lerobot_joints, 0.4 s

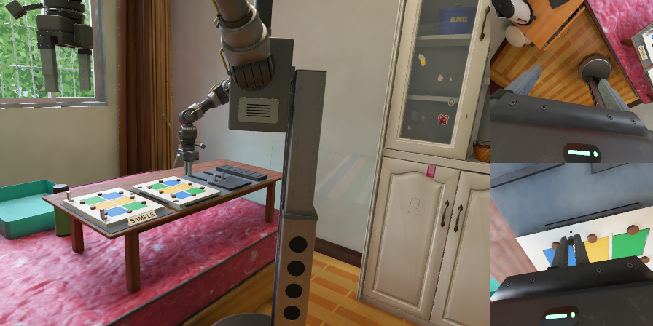R joints 56 66 -92 95 -58 -16 61, 388 -487 862, 0 0 -100, -81 59 0, 13. L joints -16 133 16 105 -72 38 124, 421 507 1311, 0 0 -100, 0 -100 0, 110. Torso joints 889. Base. Camera 45 1178 1337, 3 -97 -24, -100 -4 5
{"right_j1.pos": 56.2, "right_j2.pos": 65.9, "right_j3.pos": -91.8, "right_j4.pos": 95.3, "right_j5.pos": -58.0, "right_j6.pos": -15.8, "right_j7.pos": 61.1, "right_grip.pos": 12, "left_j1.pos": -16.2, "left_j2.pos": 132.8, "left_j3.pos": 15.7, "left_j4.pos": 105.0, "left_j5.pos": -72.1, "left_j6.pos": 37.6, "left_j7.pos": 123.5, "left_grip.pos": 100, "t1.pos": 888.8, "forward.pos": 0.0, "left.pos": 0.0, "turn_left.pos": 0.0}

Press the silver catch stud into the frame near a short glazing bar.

{"right_j1.pos": 55.4, "right_j2.pos": 65.5, "right_j3.pos": -91.9, "right_j4.pos": 94.5, "right_j5.pos": -56.9, "right_j6.pos": -16.0, "right_j7.pos": 60.5, "right_grip.pos": 0, "left_j1.pos": -16.2, "left_j2.pos": 132.8, "left_j3.pos": 15.7, "left_j4.pos": 105.0, "left_j5.pos": -72.1, "left_j6.pos": 37.6, "left_j7.pos": 123.5, "left_grip.pos": 100, "t1.pos": 888.8, "forward.pos": -0.1, "left.pos": 0.0, "turn_left.pos": 0.0}
